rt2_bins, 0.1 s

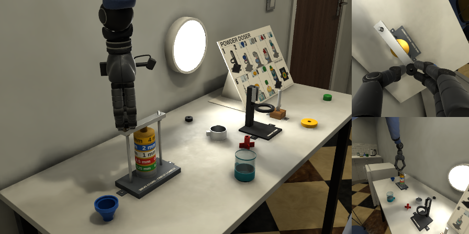R 746 85 207, -1 0 -100, -84 54 1, 17, tips 0 -21 176, 15 18 177, -15 19 177. Base. Camera -2 564 604, 69 -60 -41, -66 -75 -2

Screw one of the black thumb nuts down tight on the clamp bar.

0 127 128 128 128 128 90 253 128 128 128 128 128 128 128 128 128 128 128 128
